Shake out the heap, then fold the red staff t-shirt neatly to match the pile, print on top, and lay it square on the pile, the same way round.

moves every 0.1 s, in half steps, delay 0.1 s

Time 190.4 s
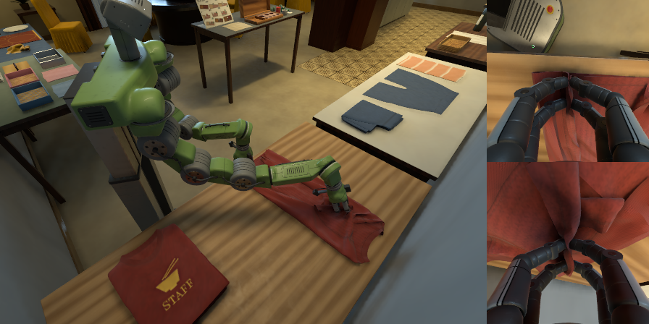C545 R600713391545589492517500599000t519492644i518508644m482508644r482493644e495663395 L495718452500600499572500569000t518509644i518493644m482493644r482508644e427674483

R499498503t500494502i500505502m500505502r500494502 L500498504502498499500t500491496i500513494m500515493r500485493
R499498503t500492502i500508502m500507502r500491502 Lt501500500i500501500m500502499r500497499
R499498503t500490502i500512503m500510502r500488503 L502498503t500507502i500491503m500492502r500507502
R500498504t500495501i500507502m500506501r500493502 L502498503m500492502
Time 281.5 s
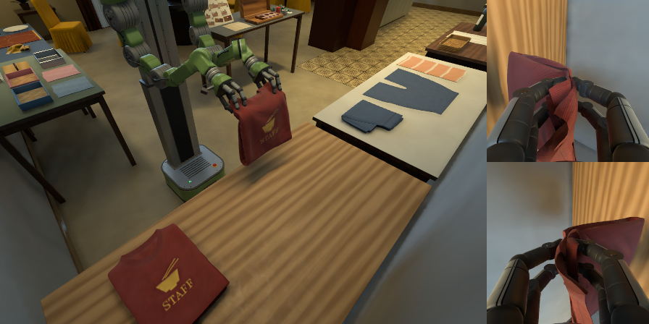C545 R493623446561547436468589534003t519490644i518509644m482510644r482492643e398628527 L531628483561547436533412466001t519509643i518492644m482490645r482509644e456627584

hold
hold
hold
hold
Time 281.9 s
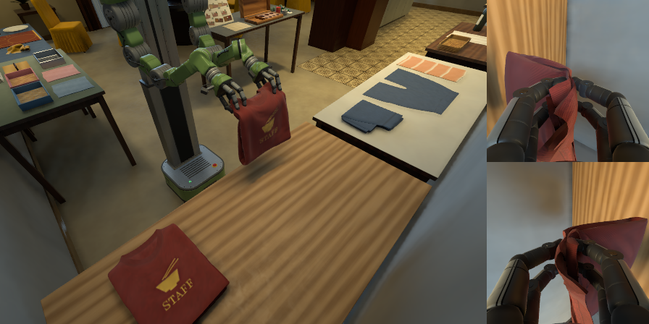C545 R493623446561547436468589534003t519490644i518509644m482510644r482492643e398628527 L531628482561547436533412466001t519509643i518492644m482490645r482509644e456627584

hold
hold
hold
hold
hold
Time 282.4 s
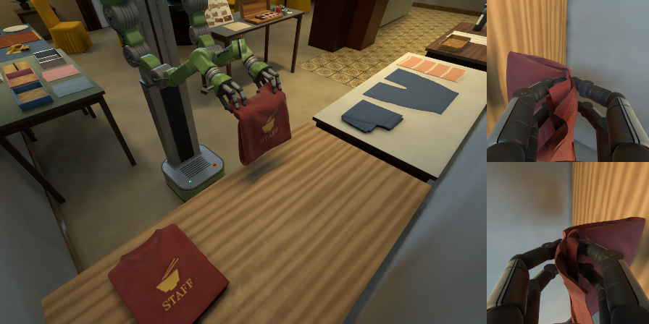C545 R493623446561547436468589534003t519490644i518509644m482510644r482492643e398628527 L531628482561547436533412466001t519509643i518492644m482490645r482509644e456627584

hold
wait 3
B501496500
B503491500
B505485500
